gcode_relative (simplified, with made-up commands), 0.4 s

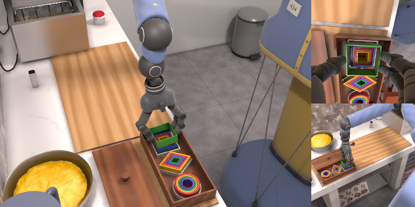R 721 26 90, -11 9 -99, -99 12 12, 70, tips 0 -47 177, 15 46 178, -15 46 178. Base. Camera 1139 752 958, -35 -66 -67, -88 47 0

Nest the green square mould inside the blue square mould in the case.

G91 G1 X-2.8 Y5.2 Z-12.9 A-3.4 B-2.6 C-0.3 S55.8
